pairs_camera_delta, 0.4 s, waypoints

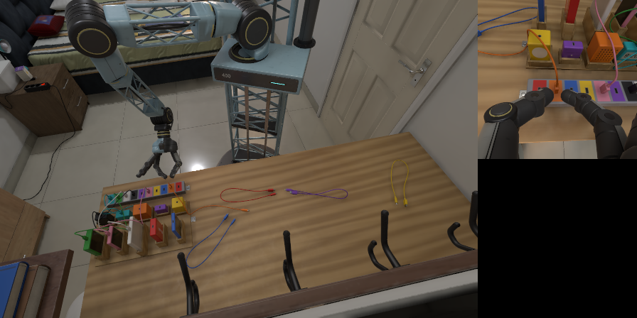R -340 74 1097, 8 99 9, -99 9 -9, 10, tips 0 -18 175, 30 126 156, 0 16 177, -30 126 155. Camera 1016, -4 -58 -81

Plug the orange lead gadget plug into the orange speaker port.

position x=-2 y=-26 z=-22 rotation rx=+0.0 ry=+0.1 rz=-0.2 grip=+3 thumb thumb_x=+0 thumb_y=-1 thumb_z=+1 index index_x=+0 index_y=-1 index_z=+1 middle middle_x=+0 middle_y=+1 middle_z=+1 ring ring_x=+0 ring_y=-1 ring_z=+1
